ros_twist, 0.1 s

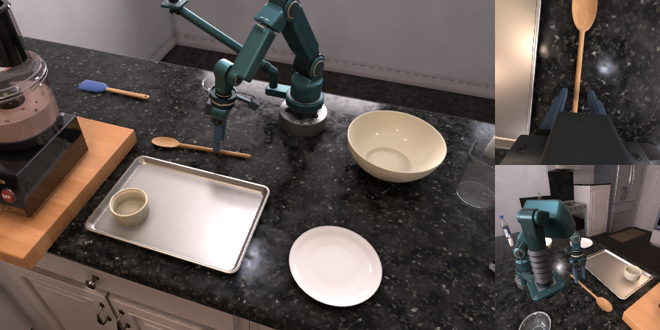R 219 -191 42, 1 -12 -99, -100 -10 0, 40. Camera 995 160 776, -68 -23 -70, -32 95 0

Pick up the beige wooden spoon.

twist: {linear: {x: -0.001, y: 0.002, z: -0.041}, angular: {x: 0.00, y: 0.00, z: 0.00}}
gripper: {position: 0.040}
